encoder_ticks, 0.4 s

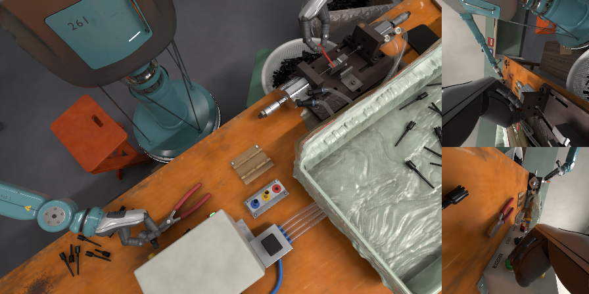R joints 72 46 -95 83 -13 4 19, 627 -183 787, 80 5 -59, -3 100 4, 0, tips 21 44 80, 17 48 125, 6 44 74. L joints -12 64 20 94 117 -67 -124, 434 443 854, 61 -10 -78, 8 99 -6, 5, tips 15 -36 125, 22 -57 126, 4 -56 126. Torso joints 257. Camera 770 47 1448, -38 5 -93, 51 84 -16
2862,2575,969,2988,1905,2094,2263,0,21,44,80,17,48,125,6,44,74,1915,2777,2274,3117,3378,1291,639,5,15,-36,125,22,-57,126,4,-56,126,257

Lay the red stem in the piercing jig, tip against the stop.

2865,2577,966,2992,1905,2091,2264,0,21,44,80,17,48,125,6,44,74,1896,2736,2270,3022,3340,1327,520,0,17,-51,120,21,-47,122,5,-51,124,256
